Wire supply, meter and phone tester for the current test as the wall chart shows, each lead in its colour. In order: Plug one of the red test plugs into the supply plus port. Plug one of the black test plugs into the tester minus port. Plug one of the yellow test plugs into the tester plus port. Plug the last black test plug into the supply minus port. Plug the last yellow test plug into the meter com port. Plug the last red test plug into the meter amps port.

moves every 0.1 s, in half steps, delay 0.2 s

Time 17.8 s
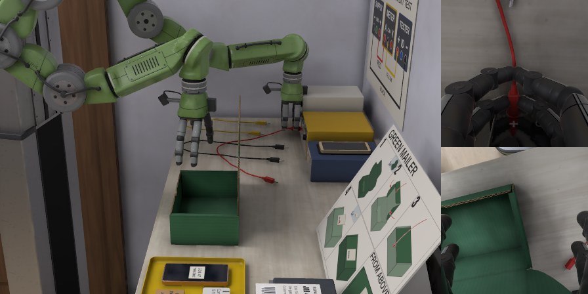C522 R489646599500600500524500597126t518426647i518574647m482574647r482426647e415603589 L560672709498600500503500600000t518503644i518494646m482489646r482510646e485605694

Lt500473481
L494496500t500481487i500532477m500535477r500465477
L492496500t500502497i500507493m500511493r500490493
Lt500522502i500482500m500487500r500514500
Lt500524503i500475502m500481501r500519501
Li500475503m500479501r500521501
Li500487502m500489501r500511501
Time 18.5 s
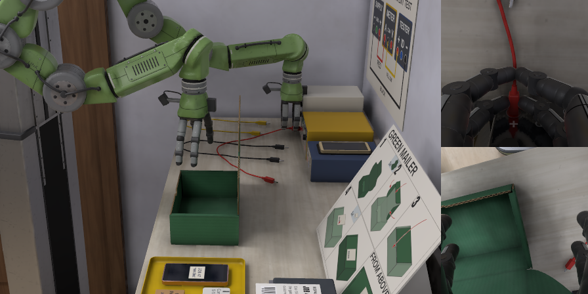C522 R489646599500600500524500597126t518426647i518574647m482574647r482426647e415603589 L560672709499600500503500600000t518510644i518493643m482487645r482512645e484605694

Li500496500m500497500r500503500
hold
Lt500500499
Lm500501500
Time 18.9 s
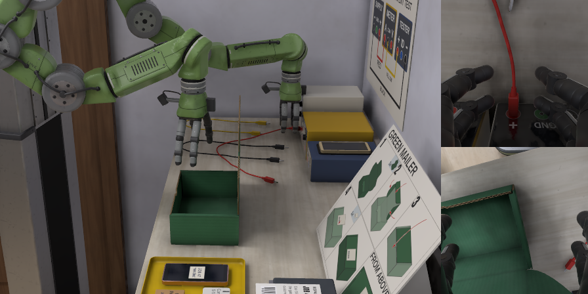C522 R489646599500600500524500597126t518426647i518574647m482574647r482426647e415603589 L559671709499600500504500600042t518529647i518470647m482469646r482530647e484606694

L498498500
L498496498
L494486492500502500500
L490472484
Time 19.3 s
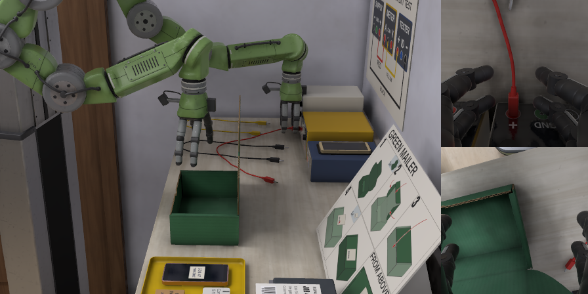C522 R489646599500600500524500597126t518426647i518574647m482574647r482426647e415603589 L559672709499600500504500600042t518529646i518470646m482470646r482530647e484605694

L480464468500504498500
L472460452500508498500
L464468432500510500500
L458478416500510500500
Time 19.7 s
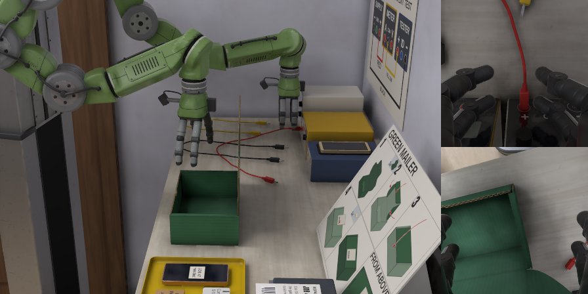C522 R489646599500600500524500597126t518426647i518574647m482574647r482426647e415603589 L557666704500600500506500600042t518529646i518470646m482471646r482530647e482607692

L454490408498510500500
L453498406498512502500
L453504406500512502500
L453508406500510500500
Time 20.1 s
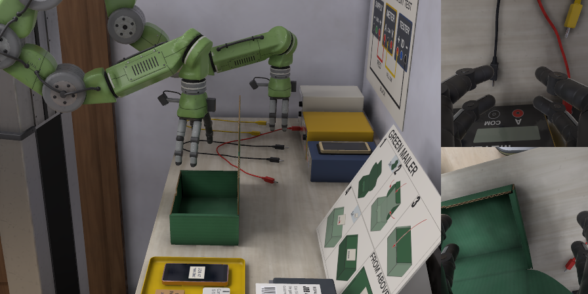C522 R489646599500600500524500597126t518426647i518574647m482574647r482426647e415603589 L548662687501600500514499599042t518529646i518470646m482471646r482530647e472610686

L456508414498510500500
L460508424498508500500
L468508440498506500500
L476508454498506502500
